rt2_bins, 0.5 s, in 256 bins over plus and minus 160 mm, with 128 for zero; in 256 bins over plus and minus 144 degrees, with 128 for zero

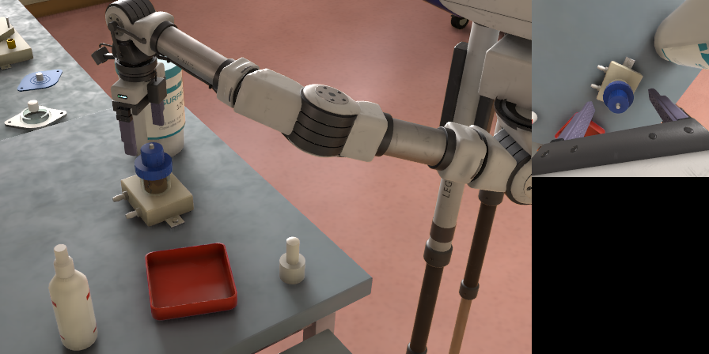R 524 -591 149, -1 -1 -100, -95 -30 1, 95. Camera 1265 249 845, -64 -49 -59, -61 79 0

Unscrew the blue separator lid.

0 131 138 91 128 128 124 65
